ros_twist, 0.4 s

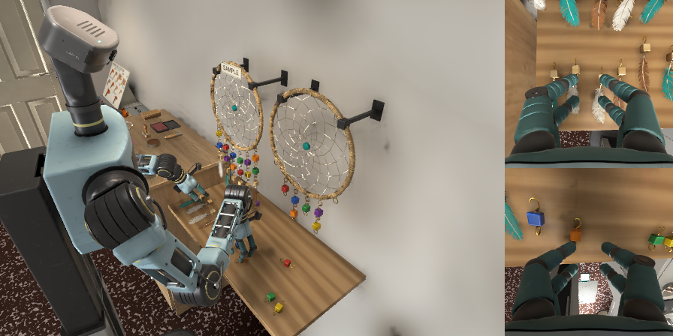R 378 -45 72, -4 -13 -99, 23 -97 12, 34, tips 19 -25 131, 19 25 131, -19 25 131, -19 -25 131. L 348 287 98, 53 10 -84, 15 -99 -2, 29, tips 19 23 131, 19 -23 131, -19 -22 131, -19 22 131. Base. Camera 100 -715 874, 37 76 -54, 90 -44 -1

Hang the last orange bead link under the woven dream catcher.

right_twist: {linear: {x: -0.009, y: 0.006, z: -0.042}, angular: {x: 0.00, y: 0.00, z: -0.34}}
right_gripper: {position: 0.034}
right_thumb: {thumb_x: 0.000, thumb_y: 0.000, thumb_z: 0.000}
right_index: {index_x: 0.000, index_y: 0.000, index_z: 0.000}
right_middle: {middle_x: 0.000, middle_y: 0.000, middle_z: 0.000}
right_ring: {ring_x: 0.000, ring_y: 0.000, ring_z: 0.000}
left_twist: {linear: {x: 0.000, y: 0.000, z: 0.000}, angular: {x: 0.00, y: 0.00, z: 0.00}}
left_gripper: {position: 0.029}
left_thumb: {thumb_x: 0.000, thumb_y: 0.000, thumb_z: 0.000}
left_index: {index_x: 0.000, index_y: 0.000, index_z: 0.000}
left_middle: {middle_x: 0.000, middle_y: 0.000, middle_z: 0.000}
left_ring: {ring_x: 0.000, ring_y: 0.000, ring_z: 0.000}
cmd_vel: {linear: {x: 0.000, y: 0.000}, angular: {z: 0.000}}
